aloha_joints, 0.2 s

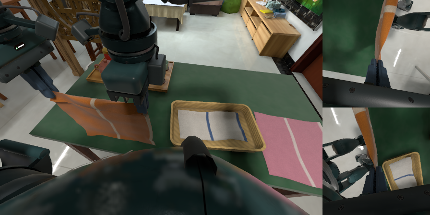R joints 117 -1 -85 104 -63 88 15, 265 90 239, 0 -1 -100, 100 1 0, 3. L joints 105 84 -71 136 -63 112 -32, 261 312 240, -1 -1 -100, -100 -1 1, 3. Torso joints 285. Base. Head 12 52. Camera 103 16 456, 60 13 -79, 21 -98 0
[1.830, 1.463, -1.241, 2.366, -1.093, 1.950, -0.556, 0.02, 2.038, -0.019, -1.489, 1.807, -1.102, 1.534, 0.254, 0.03, 0.285, 0.000, 0.000, 0.000, 0.210, 0.907]

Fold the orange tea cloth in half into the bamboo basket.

[1.830, 1.463, -1.241, 2.366, -1.093, 1.950, -0.556, 0.05, 2.038, -0.019, -1.489, 1.807, -1.101, 1.534, 0.254, 0.04, 0.285, 0.000, 0.000, 0.000, 0.210, 0.907]
